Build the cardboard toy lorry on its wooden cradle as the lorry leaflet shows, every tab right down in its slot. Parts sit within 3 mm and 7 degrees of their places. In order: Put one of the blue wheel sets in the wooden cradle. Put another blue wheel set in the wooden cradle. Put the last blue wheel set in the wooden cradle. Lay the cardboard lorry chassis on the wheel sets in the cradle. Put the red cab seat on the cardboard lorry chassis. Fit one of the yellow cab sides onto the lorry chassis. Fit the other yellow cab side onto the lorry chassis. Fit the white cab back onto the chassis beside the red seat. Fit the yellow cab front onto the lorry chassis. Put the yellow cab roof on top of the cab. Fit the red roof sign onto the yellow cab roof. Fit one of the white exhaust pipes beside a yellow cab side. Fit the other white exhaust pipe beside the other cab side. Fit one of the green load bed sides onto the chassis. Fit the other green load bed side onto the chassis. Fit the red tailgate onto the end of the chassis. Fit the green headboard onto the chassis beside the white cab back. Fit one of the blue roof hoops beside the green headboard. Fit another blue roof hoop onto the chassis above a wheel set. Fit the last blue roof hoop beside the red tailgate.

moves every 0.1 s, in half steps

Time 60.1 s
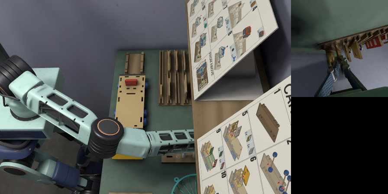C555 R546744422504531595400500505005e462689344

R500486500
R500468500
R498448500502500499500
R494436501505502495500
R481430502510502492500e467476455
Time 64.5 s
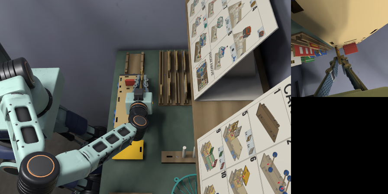C555 R485736432504531595400500504013e426673312

hold
hold
R498488489
R499476477
R498464465
R501460461
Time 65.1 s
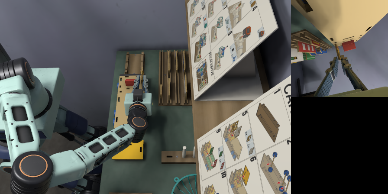C555 R485732427504531595400500504013e423669310

R520468457
R547480457
R581494461
R605504471
R615512482502500499500
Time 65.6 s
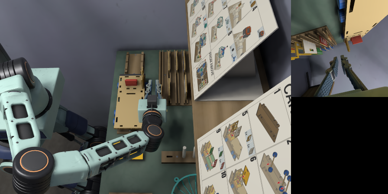C555 R500727417503531595400500504013e428668313

R624514486
R624514488
R624514488
R624516488
R622516489
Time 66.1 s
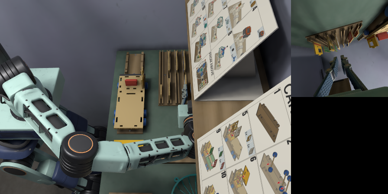C555 R533731412503530595400500503013e451678329

R608512494
R593510499
R559516510498504500500
R528522519
R513518515498502500500
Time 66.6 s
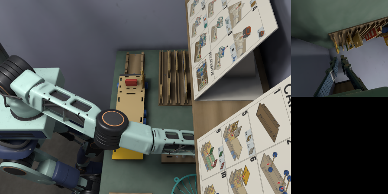C555 R553734413504530595400500504013e466688350

R506510508
R503504503
hold
hold
hold
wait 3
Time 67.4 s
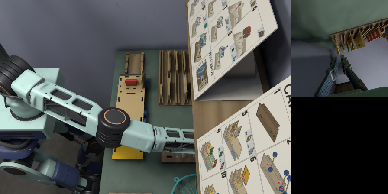C555 R554736414504531595400500504013e467688352

R501514513
R500526525
R499532531
R500530527
R501526523
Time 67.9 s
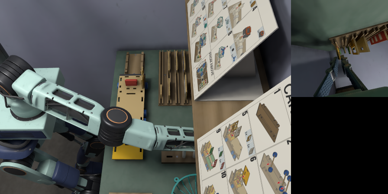C555 R554742419504531595400500504013e468692355

R502518519
R500510510
hold
hold
R500500498500500500487
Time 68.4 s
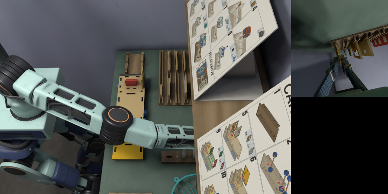C555 R554744422504531595400500504013e468693356

hold
hold
hold
hold
hold
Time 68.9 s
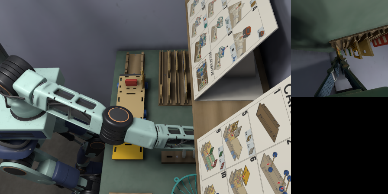C555 R554744422504531595400500504005e468693356

R502484500
R500468500
R492454500502500499500
R482444498505502497500
R455440498509502496500
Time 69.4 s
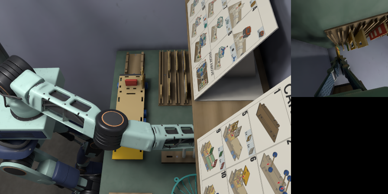C555 R552733422506528596400501505005e466687349

R424436499513502495500
R403442500511500496500
R397450503507498497500
R390456505502498500500
R390464507
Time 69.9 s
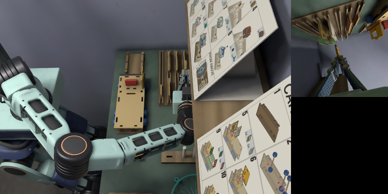C555 R525720423508523597400503507005e446674324

R388470507498496501500
R388474507498496501500
R383480508495496503500
R383486508
R383494508497498503500
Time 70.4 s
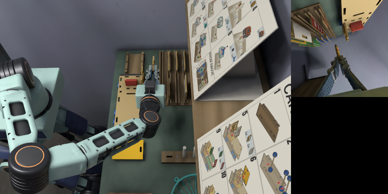C555 R494714425506526596400502506005e425663312

R383504510497498503500
R388520515495496503500
R393536520
R406548523496498501500
R423556523496498501500
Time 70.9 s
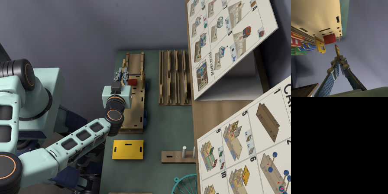C555 R466723431505529595400501505005e409662307

R453552516
R477542509
R491528504
R498514501
R500506498
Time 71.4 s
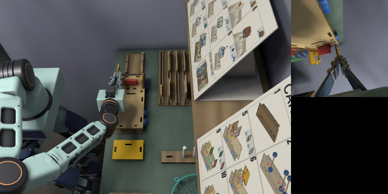C555 R461731433504530595400500504005e409667306

hold
R500500500
hold
R500500500
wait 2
R500502500
R500506500
R500510500
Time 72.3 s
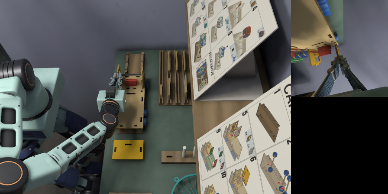C555 R461732432504530595400500504005e410668306

R500512500498500501500
R500512500
R500512502
R500510502
R500508500
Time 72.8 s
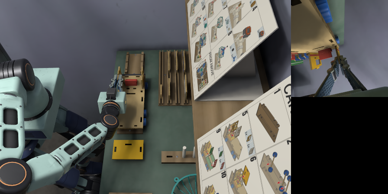C555 R461735433504531595400500504005e411669306

R500508500
R500508500
hold
R500504500500500500500
R500500500
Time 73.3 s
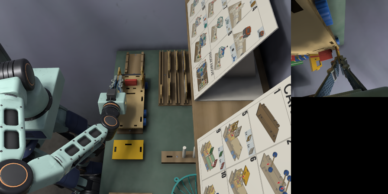C555 R461736433504531595400500504005e411670306

hold
hold
hold
hold
hold
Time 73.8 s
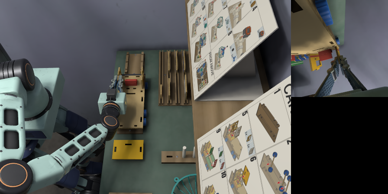C555 R461736433504531595400500504005e411670306

R500500500500500500510
R500500500500500500507
hold
hold
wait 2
R500490490
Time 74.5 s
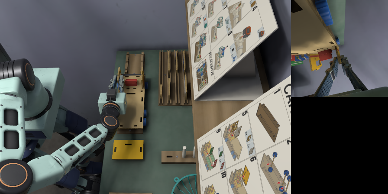C555 R461736433504531595400500504013e411670306

R499476477
R498464465498500500500
R501460461496500499500
R514464464488500499500
R533474473480502497500
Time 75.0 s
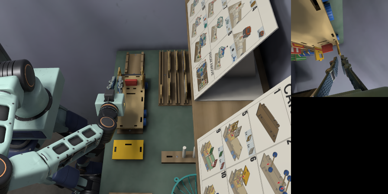C555 R462727424505536593400501505013e404657306

R551486483470504495500
R564492490464504496503
R572496500460506495500
R578498508457506492504
R579500512457506492500
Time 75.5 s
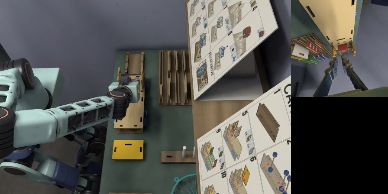C555 R479725422510565575401507507017e418628323

R577504514457508492500
R577506512457508492500
R579506512457506492500
R577508514457506490500
R575510513455508490500e536456646
